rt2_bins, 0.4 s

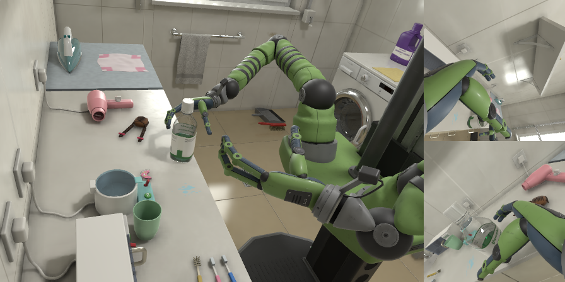R 502 -277 99, 40 84 -37, 90 -43 0, 118, tips 15 -28 141, 23 110 144, 6 110 144. L 520 174 375, -2 -99 15, -98 4 18, 118, tips 15 27 141, 23 -110 144, 6 -110 144. Camera 822 614 704, -35 -75 -56, -94 32 15

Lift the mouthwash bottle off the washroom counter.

0 137 147 118 128 128 128 6 128 131 130 128 124 128 128 124 128 128 128 128 128 128 128 0 128 128 128 128 128 128 128 128 128
